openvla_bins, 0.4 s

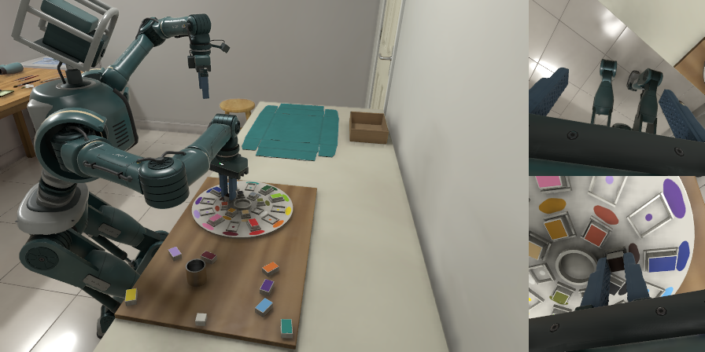R -103 51 1070, -1 88 48, -84 -27 47, 18. L -207 -295 1264, -1 87 48, 24 47 -85, 110. Base. Camera 607, 1 -87 -48

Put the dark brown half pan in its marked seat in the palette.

128 130 128 128 128 128 77 128 128 128 128 128 128 255 128 128 128
